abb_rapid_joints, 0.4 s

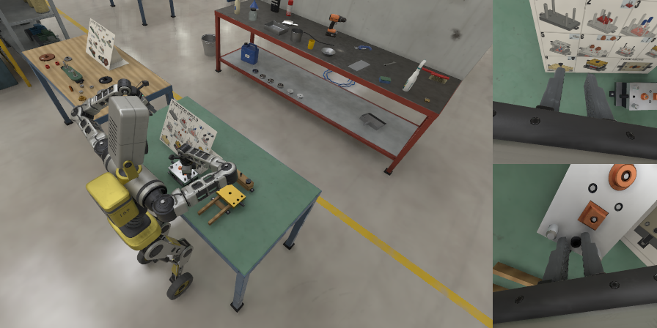R joints 94 16 -102 114 -90 79 -36, 323 -1 942, 0 0 -100, 72 70 0, 18. L joints 100 87 -65 120 -83 92 23, 389 358 1170, 49 -10 -87, -21 -98 0, 28. Torso joints 435. Base. Camera -159 -758 2108, 51 39 -77, 67 -74 7
T_ROB_R: MoveAbsJ [94.4,15.5,-101.5,113.7,-90.2,79.0,-36.4], vmax, fine, tool0;
T_ROB_R: g_MoveTo 17.7;
T_ROB_L: MoveAbsJ [100.1,87.0,-64.9,120.1,-83.2,92.3,22.9], vmax, fine, tool0;
T_ROB_L: g_MoveTo 27.6;
Set_torso [434.5];
Set_base [0.0,0.0,0.0];

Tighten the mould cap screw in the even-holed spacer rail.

T_ROB_R: MoveAbsJ [94.0,15.7,-100.9,113.9,-90.6,79.5,-88.0], vmax, fine, tool0;
